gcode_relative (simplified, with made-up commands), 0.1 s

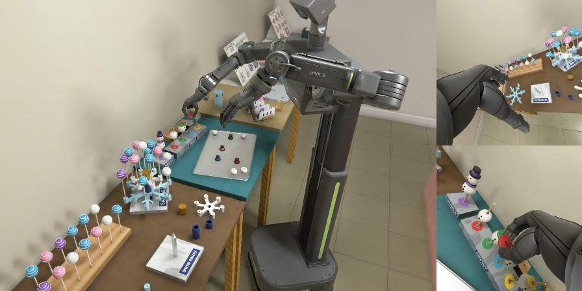R 519 -321 179, 0 0 -100, 97 -24 0, 22, tips 13 23 104, 20 57 105, 5 57 105, -8 35 47, -18 34 43. L 427 375 532, 0 0 -100, -100 0 0, 81, tips 13 10 103, 18 -89 104, 3 -90 105, -11 -90 102, -24 -88 86. Base. Camera 638 1276 1058, -13 -82 -56, -99 16 0

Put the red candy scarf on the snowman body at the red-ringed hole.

T1 G91 G1 X20.6 Y8.1 Z5.4 A0.2 B0.1 C-3.4 S7.2
